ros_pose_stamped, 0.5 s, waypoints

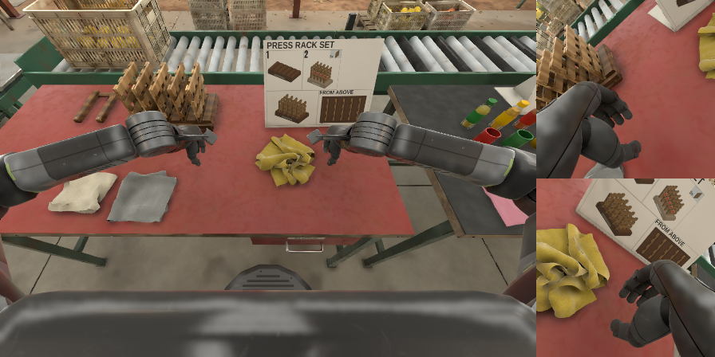R 449 -183 931, 0 1 -100, 100 0 0, 32, tips 15 23 124, 21 70 125, 4 70 125, -12 71 122, -28 73 109. L 446 203 933, 0 1 -100, -100 0 0, 32, tips 15 -23 124, 21 -70 125, 4 -70 125, -12 -71 121, -28 -73 109. Base. Head 0 57. Camera 68 -4 1415, 53 0 -85, 0 -100 0
right_pose: {position: {x: 0.4485, y: -0.1827, z: 0.9313}, orientation: {x: -0.707, y: -0.707, z: -0.003, w: 0.003}}
right_gripper: {position: 0.0322}
right_thumb: {thumb_x: 0.0149, thumb_y: 0.0231, thumb_z: 0.1241}
right_index: {index_x: 0.0209, index_y: 0.0703, index_z: 0.1251}
right_middle: {middle_x: 0.0044, middle_y: 0.0704, middle_z: 0.1254}
right_ring: {ring_x: -0.0124, ring_y: 0.0710, ring_z: 0.1216}
right_little: {little_x: -0.0277, little_y: 0.0728, little_z: 0.1090}
left_pose: {position: {x: 0.4463, y: 0.2025, z: 0.9333}, orientation: {x: -0.707, y: 0.707, z: 0.003, w: 0.001}}
left_gripper: {position: 0.0320}
left_thumb: {thumb_x: 0.0153, thumb_y: -0.0232, thumb_z: 0.1244}
left_index: {index_x: 0.0211, index_y: -0.0700, index_z: 0.1250}
left_middle: {middle_x: 0.0037, middle_y: -0.0702, middle_z: 0.1250}
left_ring: {ring_x: -0.0123, ring_y: -0.0711, ring_z: 0.1213}
left_little: {little_x: -0.0275, little_y: -0.0728, little_z: 0.1088}
base: {forward: 0.0000, left: 0.0000, turn_left: 0.000}
head: {pan: 0.001, tilt: 1.002}

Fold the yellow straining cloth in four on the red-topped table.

right_pose: {position: {x: 0.4483, y: -0.1820, z: 0.9314}, orientation: {x: -0.707, y: -0.707, z: -0.002, w: 0.001}}
right_gripper: {position: 0.0324}
right_thumb: {thumb_x: 0.0150, thumb_y: 0.0229, thumb_z: 0.1241}
right_index: {index_x: 0.0208, index_y: 0.0707, index_z: 0.1253}
right_middle: {middle_x: 0.0044, middle_y: 0.0706, middle_z: 0.1255}
right_little: {little_x: -0.0276, little_y: 0.0727, little_z: 0.1089}
left_pose: {position: {x: 0.4462, y: 0.2032, z: 0.9333}, orientation: {x: -0.707, y: 0.708, z: 0.002, w: 0.000}}
left_gripper: {position: 0.0323}
left_thumb: {thumb_x: 0.0154, thumb_y: -0.0228, thumb_z: 0.1244}
left_index: {index_x: 0.0211, index_y: -0.0701, index_z: 0.1250}
left_middle: {middle_x: 0.0037, middle_y: -0.0704, middle_z: 0.1250}
left_ring: {ring_x: -0.0123, ring_y: -0.0710, ring_z: 0.1213}
left_little: {little_x: -0.0274, little_y: -0.0726, little_z: 0.1088}
base: {forward: 0.0049, left: -0.0581, turn_left: 0.004}
head: {pan: 0.004, tilt: 1.001}
